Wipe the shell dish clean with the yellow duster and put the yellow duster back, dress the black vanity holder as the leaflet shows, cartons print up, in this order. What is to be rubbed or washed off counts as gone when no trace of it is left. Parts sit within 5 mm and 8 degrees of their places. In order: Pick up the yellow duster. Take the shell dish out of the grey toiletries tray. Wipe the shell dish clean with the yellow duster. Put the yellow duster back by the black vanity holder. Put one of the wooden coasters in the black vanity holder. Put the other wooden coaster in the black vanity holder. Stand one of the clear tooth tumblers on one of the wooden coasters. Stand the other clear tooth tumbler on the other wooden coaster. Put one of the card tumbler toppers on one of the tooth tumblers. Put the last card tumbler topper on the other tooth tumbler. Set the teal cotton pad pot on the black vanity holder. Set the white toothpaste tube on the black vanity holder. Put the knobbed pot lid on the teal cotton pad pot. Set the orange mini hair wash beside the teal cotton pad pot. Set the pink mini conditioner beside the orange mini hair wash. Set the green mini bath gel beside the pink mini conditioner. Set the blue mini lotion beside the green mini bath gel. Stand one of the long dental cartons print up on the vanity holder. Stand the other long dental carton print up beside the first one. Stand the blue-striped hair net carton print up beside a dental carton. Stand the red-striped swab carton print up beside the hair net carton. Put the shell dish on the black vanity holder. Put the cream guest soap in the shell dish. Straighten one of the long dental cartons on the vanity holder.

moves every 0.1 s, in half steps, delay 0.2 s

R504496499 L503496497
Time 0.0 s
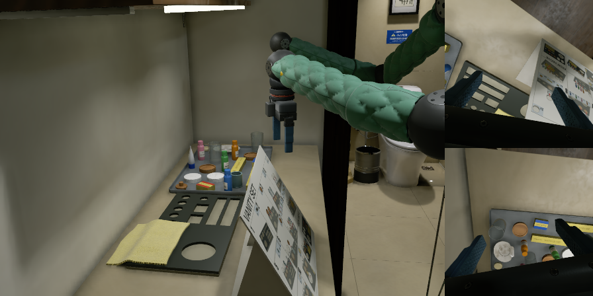C518 R558588682500600500514500401110e675575708 L539591534500600500514500401110e593547420

hold
L502494501
L506488507501502502500e490490511
L509480510502502501500e487480512
L510474514502502501500e484472510
R503496497 L513472517503502503500e482466511
L515466519503504503500e480458511
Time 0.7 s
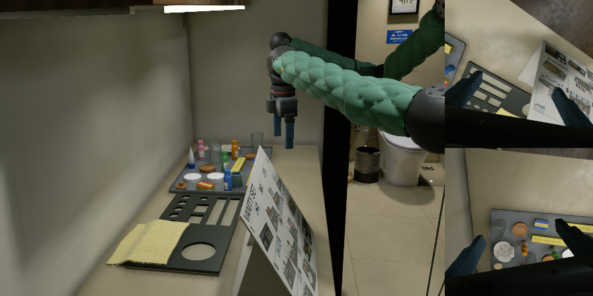C518 R558588682500600500514500401110e675575708 L539589536500600501513501401110e592545420

L520460522503504503500e480454511
L523458525503504503500e478446512
L527456524502504501500e478440512
L531454523502504501500e477432516
L533456522502504501500e479428516
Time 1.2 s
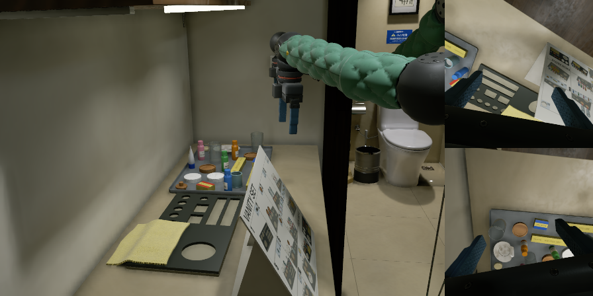C518 R558588682500600500514500401110e675575708 L544579542496600503509503400110e588532420

L539456521504504501500e483426513
L540456518e486422510
L543458513502502499500e488418516
L544462511500502500500e488414518
L545466507499502498500e492420517
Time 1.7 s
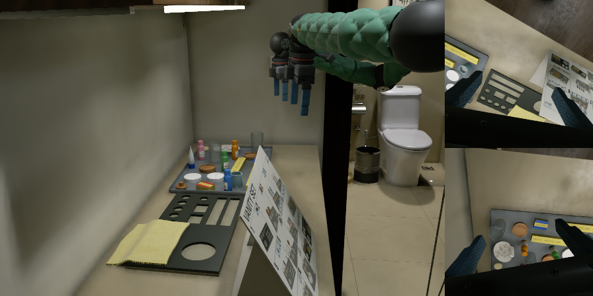C518 R558588682500600500514500401110e675575708 L553568548495600506506506400110e584511421

L544466503e496420518
L543470499499498498500e500422515
L544474494497498497500e502428514
L541474491497498497500e504428515
L541478489497496497500e506432515
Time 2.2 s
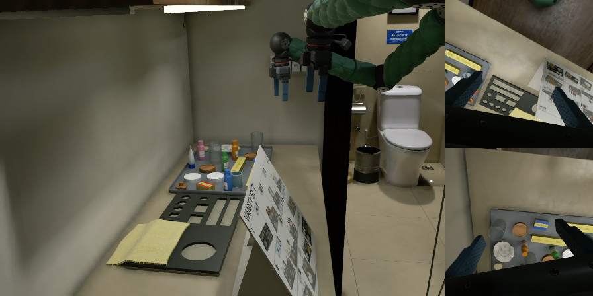C518 R558588682500600500514500401110e675575708 L565560550496600505506505400110e583486423

L536480488e508436514
L534482489498496499500e508444514
L532484487497494497500e508450514
L527486486497496497500e507456513
L522488488499496498500e507464513
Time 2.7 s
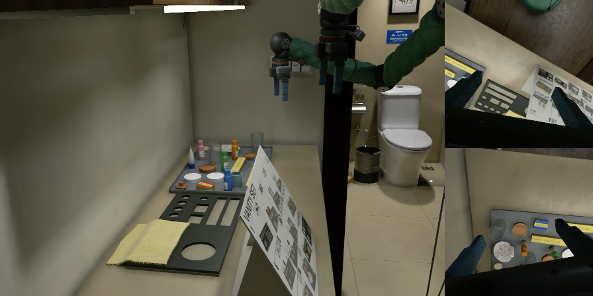C518 R558588682500600500514500401110e675575708 L575555547499600501510502401110e587463425

L520492489499496498500e505472511
L516492490498496499500e503478510
L513492493e499490511
L509494495e498498507
hold
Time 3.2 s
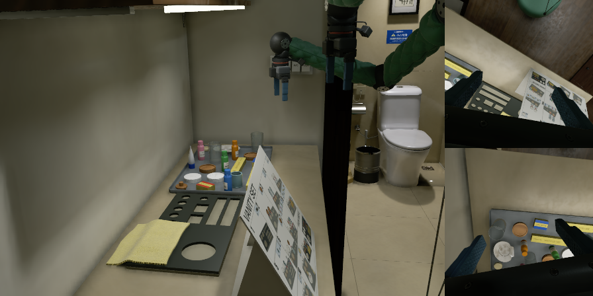C518 R558588682500600500514500401110e675575708 L579553545500600500514500401110e589455426

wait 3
L503496497
L505496497
L505496497
hold
hold
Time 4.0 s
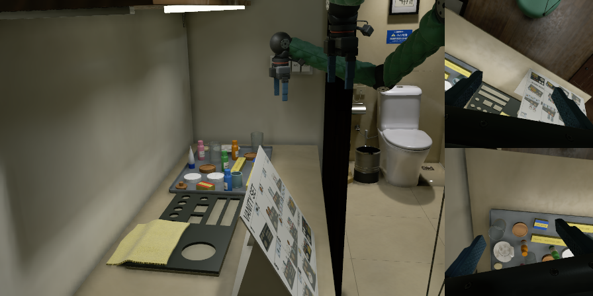C518 R558588682500600500514500401110e675575708 L580553545500600500514500401110e590453426

hold
B502502499
B506507498
B512512497
B517517495
B521522493
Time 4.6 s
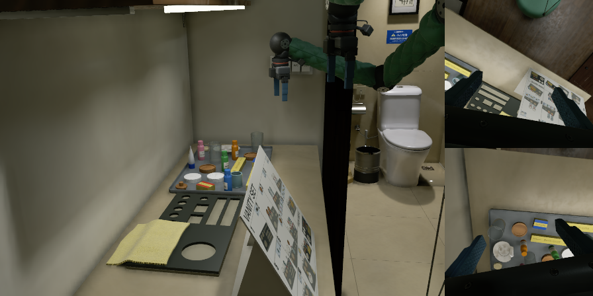C518 R557588681500600500513500401110e674575706 L579552544500600500513500401110e589453425

B525526492
B529530492
B532532491
L506496500 B534534490
B535536489
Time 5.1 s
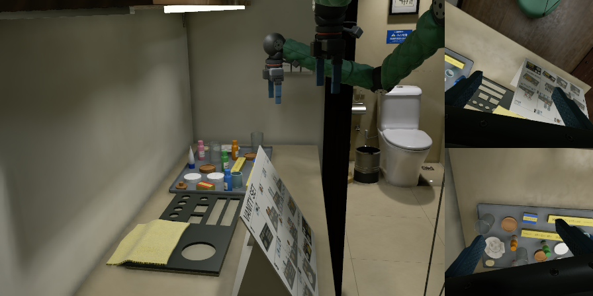C518 R549588669500600500510500401110e667575693 L567553531500600500510500401110e575454413

B534535490
B533533491
B532532491
B530530491
B526527492
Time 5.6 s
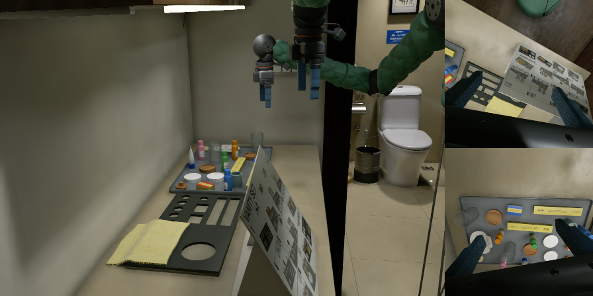C518 R537588653500600500506500400110e656575671 L549552514500600500506500400110e551453396

B521522494
B517517495
B512512496
B506507498
hold
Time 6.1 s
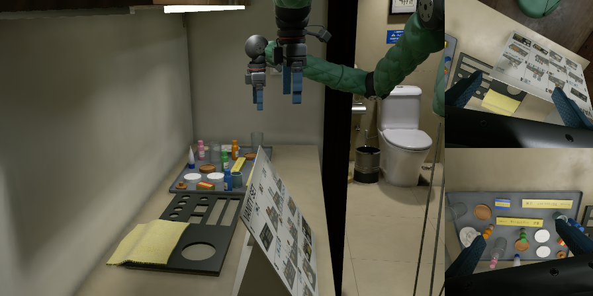C518 R531588645500600500504500400110e651575661 L540552506500600500504500400110e539453389

hold
hold
hold
hold
hold
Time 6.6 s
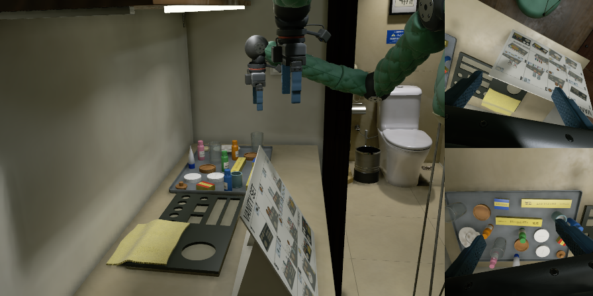C518 R531588645500600500504500400110e650575659 L540552506500600500504500400110e537453387

hold
hold
hold
R504500499 L504500499
R504510499e487512500 L503512497e496524506
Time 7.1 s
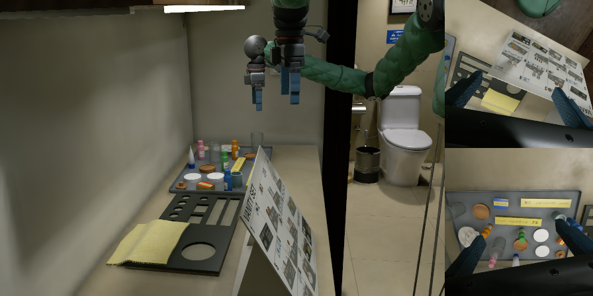C518 R530588644500600500504500400110e649575659 L539552505500600500504500400110e537453387

R503526497e487528500 L502528495e496540506
R501540497e489540500 L500542496e494550507
R501548497e491542499 L501550497e491554510
R501544497e491542499 L504546499e493552511
R504536499e490538502 L504536499e495548508
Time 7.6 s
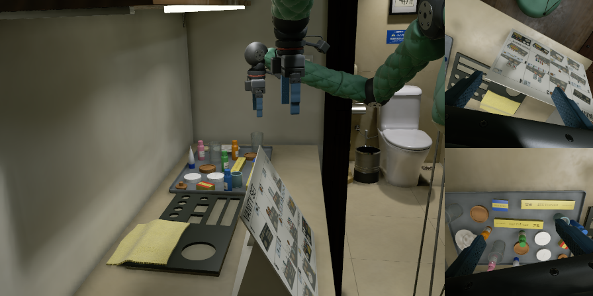C518 R531596645500600500504500400110e649580659 L539560505500600500504500400110e537459387

R504536499e490538502 L504536499e494548507
R504536499e489540500 L506538498e494548507
R503532497e487538500 L503534497e496546506
R503526497e486536503 L501526497e498542505
R501512497e486522503 L501512497e498528505
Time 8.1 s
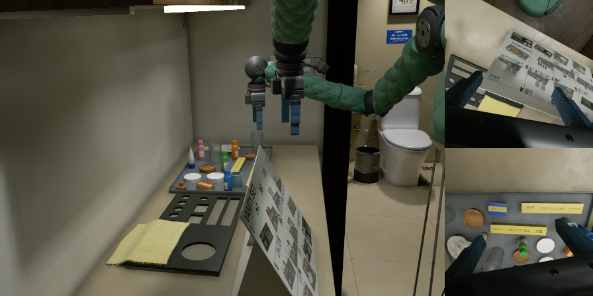C518 R531608645500600500504500400110e650592659 L539572506500600500504500400110e537471387

Re488506502
hold
hold
hold
R501498497
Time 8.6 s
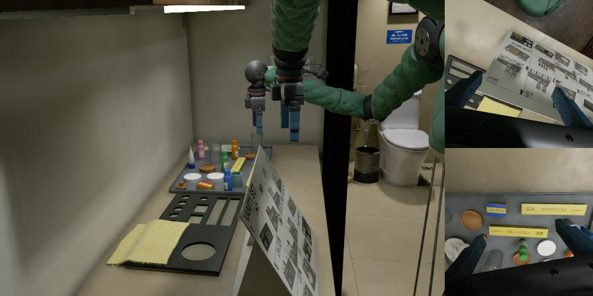C518 R531610645500600500504500400110e649597659 L539575505500600500504500400110e537476386

R497498497
R492498495500498500500
R488500492498496501500
R486500490498496501500
R481500490498496501500e470488505
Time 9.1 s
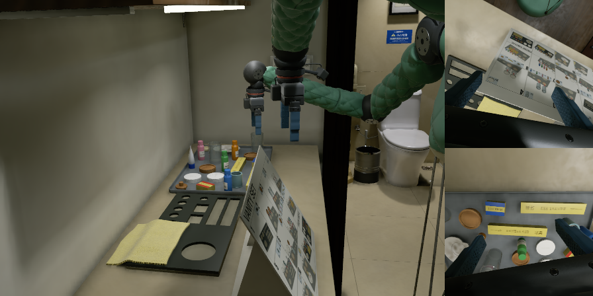C518 R528611644500600499505499400110e647597659 L539575505500600500504500400110e537476387

R477500489497496499500e467484508
R474502488497494499500e463486505
R470502488498494501500e461486504
R467502487498494501500e459484505
R465502487496494501500e457482505
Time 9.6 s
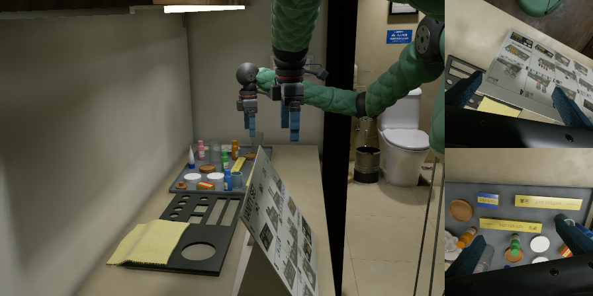C518 R522612642501600497510497400110e642594660 L539575505500600500504500400110e537476387

R466502489496494500500e457482505
R465502492497494499500e455480504
R463502493498494501500e452478503
R462500495498494501500e452476503
R463500497498494501500e453474505
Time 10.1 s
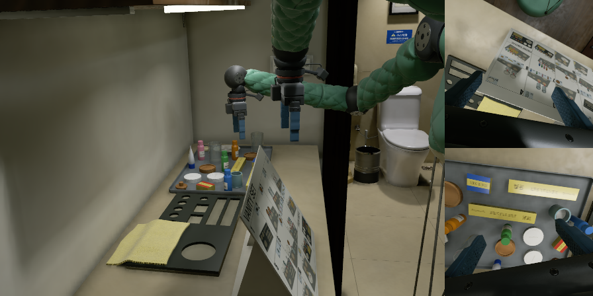C518 R512614639502600495515494401110e633589662 L539575505500600500504500400110e537476387

R464500501500494500500e455472504
R465500504500496500500e454470502
R467498508498498501500e456470502
R469498514500498500500e456468504
R469496520500498500500e458468503
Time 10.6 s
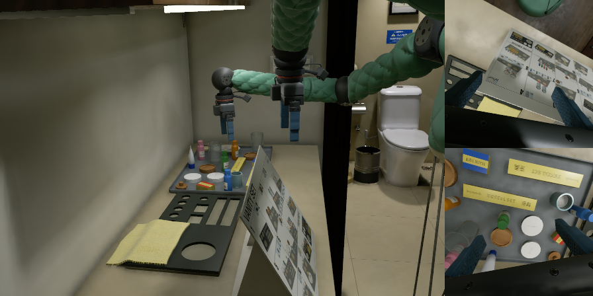C518 R501615639504600494520493402110e623579665 L539575505500600500504500400110e537476387

R472496523e460472500
R474494529500500500500e464470501
R478494532e466470500
R480492537503502501500e468468501
R484492542503504501500e473470502
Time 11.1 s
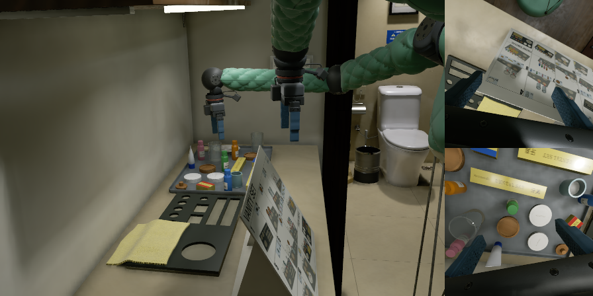C518 R492616646505600494521493403110e616568668 L539575505500600500504500400110e537476387

R487492545503504501500e475472501
R490490548503504501500e477472500
R493488550503504501500e478474500
R494488553503506503500e478476500
R498488552503506503500e480480499
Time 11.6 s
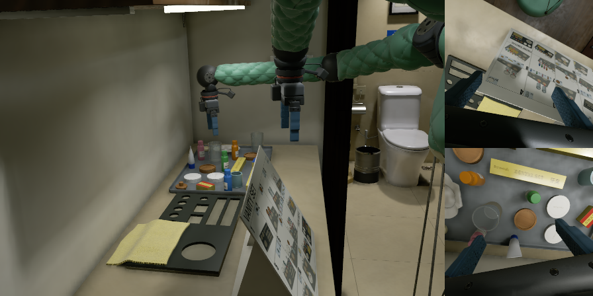C518 R487614659505600495518495402110e612556670 L539575505500600500504500400110e538476386

R501486555503506501500e482480498
R503486554503506501500e484482497
R504488552501506504500e482486498
R508488548503506503500e487488499
R509486548503506501500e486490497
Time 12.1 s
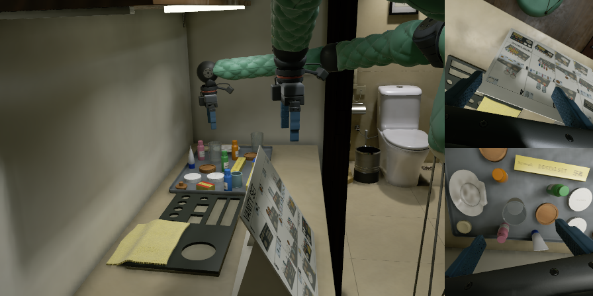C518 R486612674503600497512497401110e612547672 L539575505500600500504500400110e537476386

R507486542503506501500e483490496
R508488540503506503500e486494497
R511490534e488500496
R509490531501504502500e485500495
R508490527501504502500e481500494
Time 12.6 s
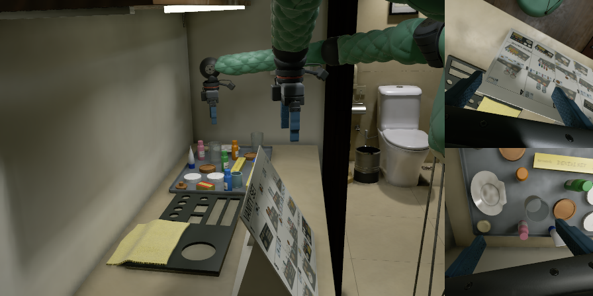C518 R488610687501600499507499400110e614541674 L539575505500600500504500400110e538476386

R507492519501504502500e481504494
R507494512e483506494
R505494509e480508493
hold
hold
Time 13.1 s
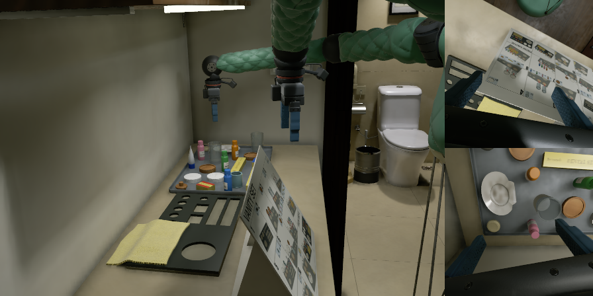C518 R489609693500600499504499400110e615538675 L539575505500600500504500400110e538476386

hold
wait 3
R505492496
hold
R505492496
R503494497
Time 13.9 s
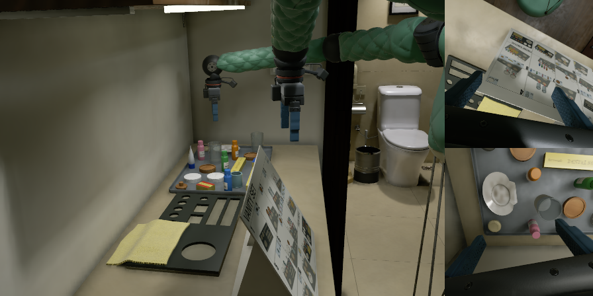C518 R490609694500600500504500400110e616537675 L539575505500600500504500400110e537476386

hold
hold
R510504503501502497500 L503484497
R518516513502504495497 L499470498500502500500
R528532524501506491500 L487454499500510500500
R537548531500508489495 L471450498500518500494
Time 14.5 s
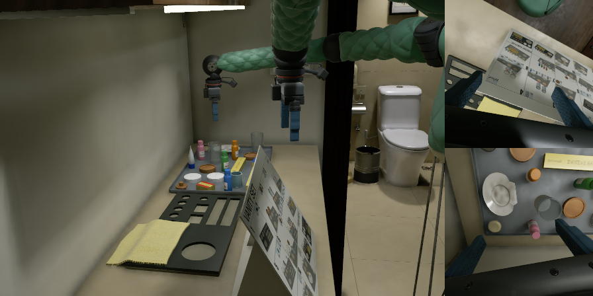C518 R490609694501600500504500400110e616537675 L539574505500600500504500400110e538475386

R537562531500508489500 L452474499500526500500
R532568529500506489500 L444506498500532500490e485532510
R526570522501504491500 L437528498500536500500e480542514
R520568514502504493500 L438538500500536500496e478548515
R514566510 L440540499501536502500e477552519
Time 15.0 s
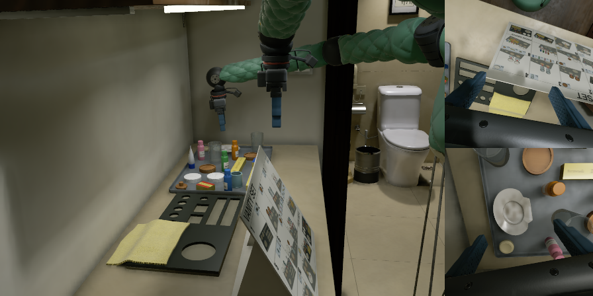C518 R498624702510599500497500400105e615541674 L529567506500600500484500401100e538476384

R510558503499502498500 L442538498501536502497e479548518
R508542499 L444536498501536502500e481544522
R504526500 L442540498501534502496
R504510499 L442540500501534502500
L442540500500536500496
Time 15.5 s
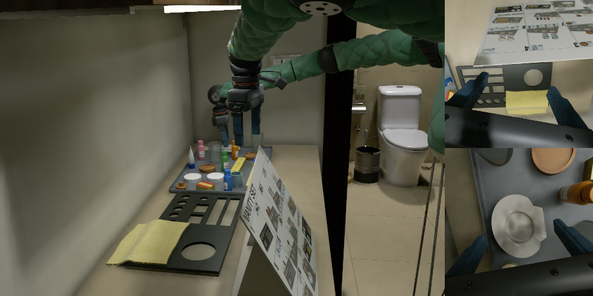C518 R501642705514599499495500400105e611547672 L511579506500600500451500413093e534487385

R501496497 L440538499500536500500e482546530
L440538499501534502496e482544532
L440540499501536502500e483548530
L442538498501536502496e484546536
L442540498501534502500
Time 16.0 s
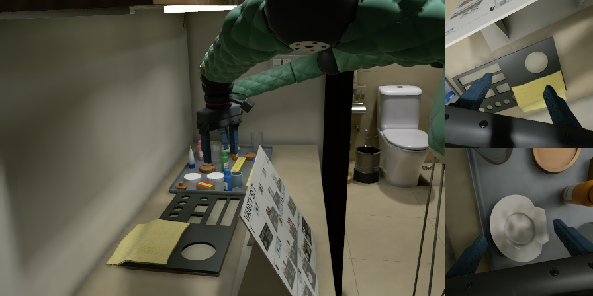C518 R501644705514599499495500400105e611548672 L492591506501600500423500437081e530500390

L441538501501534502497
L440538499501536502500
L440538499501536502496
L440540499500536500500e487546550
L440538499501534502496
